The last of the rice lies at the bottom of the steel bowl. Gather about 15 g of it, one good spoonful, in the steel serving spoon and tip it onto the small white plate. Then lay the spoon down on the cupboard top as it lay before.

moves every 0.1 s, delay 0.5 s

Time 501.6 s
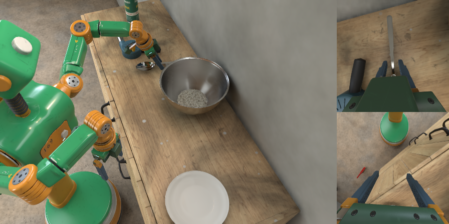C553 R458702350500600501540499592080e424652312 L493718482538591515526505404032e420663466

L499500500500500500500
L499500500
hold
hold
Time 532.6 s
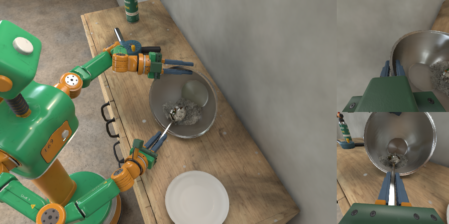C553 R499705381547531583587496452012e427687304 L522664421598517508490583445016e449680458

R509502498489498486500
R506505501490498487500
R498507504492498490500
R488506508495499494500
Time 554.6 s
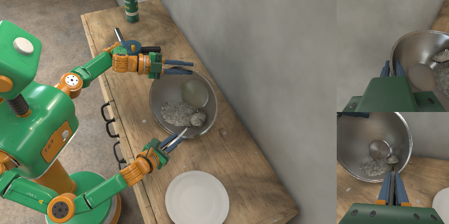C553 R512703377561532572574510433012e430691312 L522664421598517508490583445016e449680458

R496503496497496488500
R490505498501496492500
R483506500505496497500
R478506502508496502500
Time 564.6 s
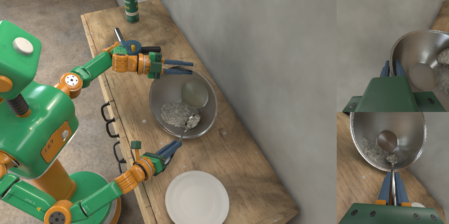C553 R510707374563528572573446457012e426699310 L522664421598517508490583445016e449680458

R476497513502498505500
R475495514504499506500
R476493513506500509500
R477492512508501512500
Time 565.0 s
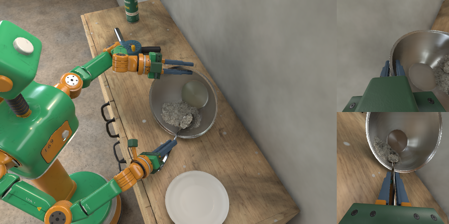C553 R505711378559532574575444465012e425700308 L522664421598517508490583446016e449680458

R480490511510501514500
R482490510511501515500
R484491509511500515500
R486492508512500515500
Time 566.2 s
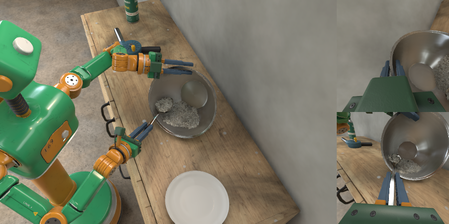C553 R484703390546529584587503451012e422703306 L522664421598518507488583446016e449680458

R504503492510500505500
R510505487507500500500
R514506484502500495500
R515505484497501490500
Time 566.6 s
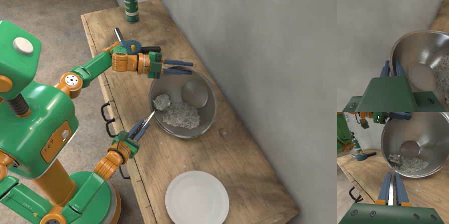C553 R482701391541522588583530453012e420707307 L522664421598518507489583446016e449680458

R515503485493502487500
R515500485491502485500
R515497485490502485500
R515494484490502486500
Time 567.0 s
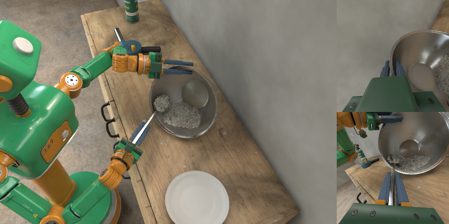C553 R484703387539513591582541459012e419710308 L522664421598517508490583445016e449680457

R513492485491501489500
R510491488493501492500
R505494493496501495500
hold
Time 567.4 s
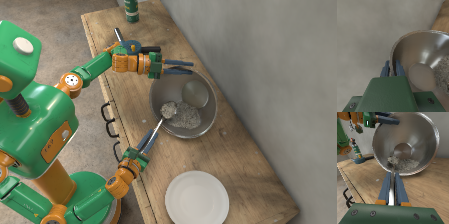C553 R492704381543514589587519454011e420708308 L522664421598517508490583445016e449680458

hold
R498499500
hold
hold
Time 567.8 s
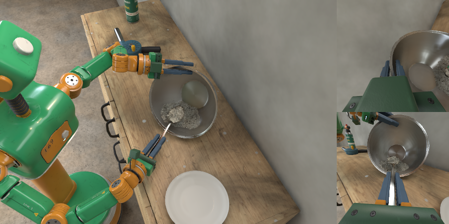C553 R498701376547519586588501452011e423704308 L522664421598517508490583445016e449680458

R495498486502502500500 L499499500
R492497473504505501500 L499500502499500500500
R491496465504507501500 L500500504497500501500
R491496462504508501500 L501501506496500502500
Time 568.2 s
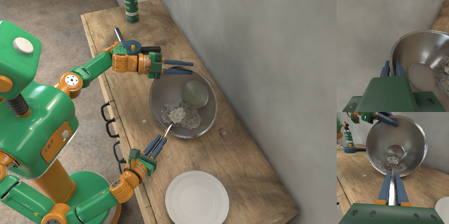C553 R498701376547519586588500452011e423704308 L522664421598517508490583445016e449680458

R493498462503509501500 L504505511494500503500
R495499464501509501500 L507509516491500504500
R498500467500509500500 L509511521489499506500
R499500468500510500500 L509512523488499507500
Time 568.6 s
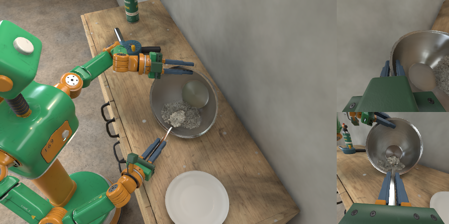C553 R496701368552517584585502447011e417706302 L523665422598518507489582444016e448679459

R500501469500511500500 L509511522487499507500
R500501469499510500500 L508510522486499506500
R501502470499509499500 L508512522486499507500
R502503472499509500500 L508513523486499507500
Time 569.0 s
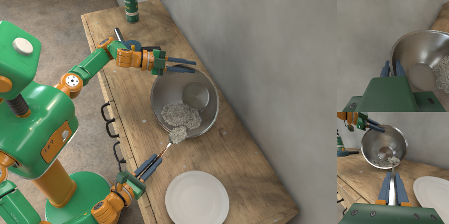C553 R494700352562516577577505437011e409707294 L526667427597523504485575435016e441675463

R503503474499509500500 L509515522485498507500
R503503476499508500500 L509517521485498507500
R503504476499507500500 L509519520485499508500
R503505476499507500500 L508520519485499508500
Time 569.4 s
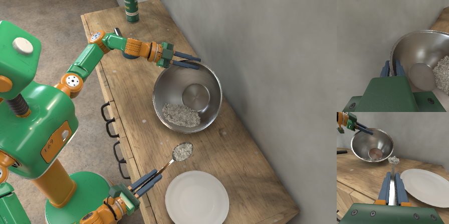C553 R495701339573517566567504426011e403707289 L530673437594533497477558422016e435672465

R503505477499507500500 L507521518486498508500
R503504478499507500500 L507521517486498507500
R503503480498507500500 L506520515487498507500
R502503483499506500500 L505519512488498506500
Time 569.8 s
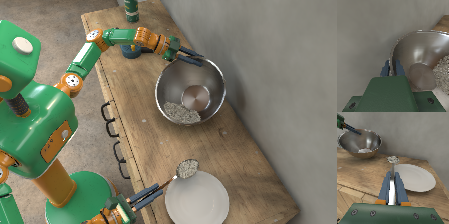C553 R497702328580518557557503418011e400706287 L535679446590542489472536411016e435672465

R502502487499504500500 L504517509490499505500
R501501491 L502514507492499504500
R500500495500501499500 L501508503
hold
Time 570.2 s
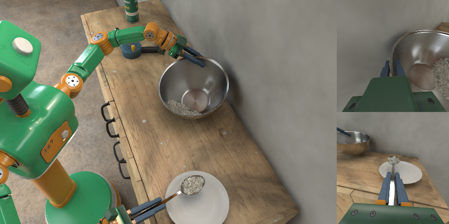C553 R499705318586520548548502412011e398706286 L538688453585548478469511405016e440675463

R499500500500501500500
R499500500
hold
hold
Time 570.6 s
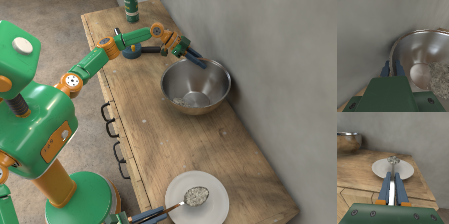C553 R500706313588521543544500410011e397706286 L540695457582550471470494405016e444678461

hold
hold
R500500500
hold
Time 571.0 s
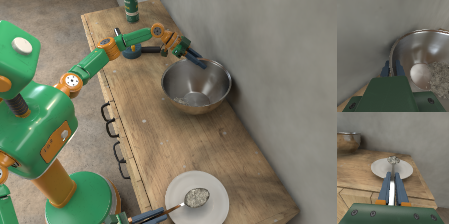C553 R500706313588521542543500410011e397705286 L540695458582550472470494405016e444678461

hold
hold
R499499499495500498500 L498500498501500501500
R499498499490500496500 L496500498502500502500
R499497499486499495500 L494500499503500503500
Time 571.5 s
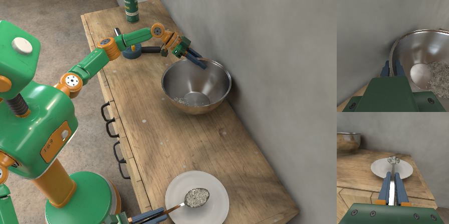C553 R500706313588521542543501410011e398706286 L540695458582550472470495405016e444678461

R498496499484499495500 L493500499503501504500
R498496499484499495500 L495501499502501503500
R499497500484499494500 L497501500
R499497499483499494500
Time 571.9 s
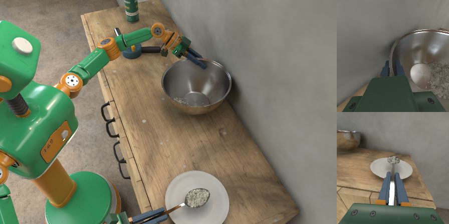C553 R500706313589522541543493410011e397705286 L540695457581552473471495404016e444678461

R499497499483499494500 L498501499501500501520
R499497499484499495500 L498501499
R499497500484498495500 L498501499501501500528
R499497500483498495500
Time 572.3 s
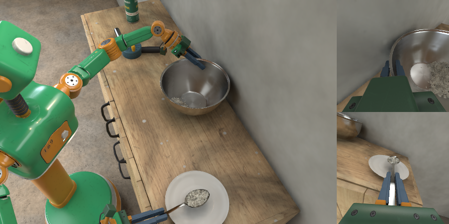C553 R500705313590524536542468415011e397703285 L538695457579556474471496404016e444678461

R499497499484498494500 L498499499500500500500
R499497499484498494500
R499497499483498495500
R499497500483498495500 L498498500
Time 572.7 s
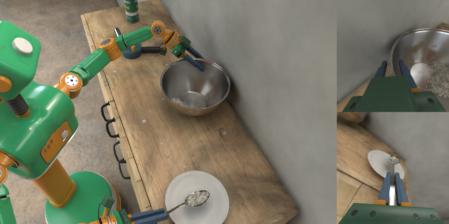C553 R501704312591526531540445427011e397702284 L538696457578557474471497404044e444678461

R499497500484498495500 L498495500
R499497499484497495500 L497492500
R499497499484497495500 L497489500
R499497499484497494500 L496485500
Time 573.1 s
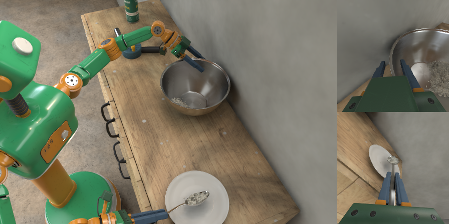C553 R501703312593526527537425445011e397701284 L538696457578557474471497404044e445678461

R499497500483497494500 L496483500
R499497500483497495500 L496481500
R499496500484497495500 L496481500
R499496499484497495500 L496481499
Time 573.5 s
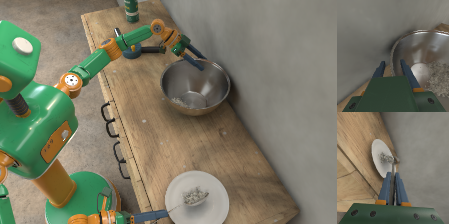C553 R501702312594526524533412466011e398700283 L538693458578557474471497404044e445678460

R499497499484496495500 L497482500
R499497500484496495500 L497484500
R499498500484497495500 L497486500
R499497500486497496500 L497490500
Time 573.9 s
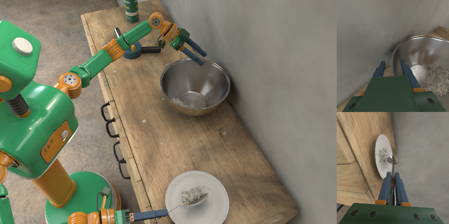C553 R501700312595524522526404491011e397699283 L536685458578557474470497405044e448677458

R499498499489497497500 L498494500
R499499499494498498500
hold
L499499499
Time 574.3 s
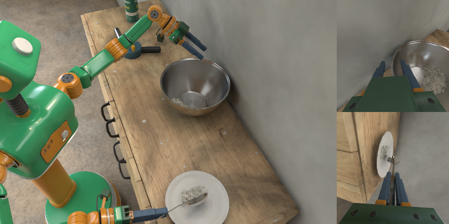C553 R501699312595522521519403516011e397697282 L536679458578557474470496405044e452674455

hold
L498499499
hold
R495498504503499501500 L497499499
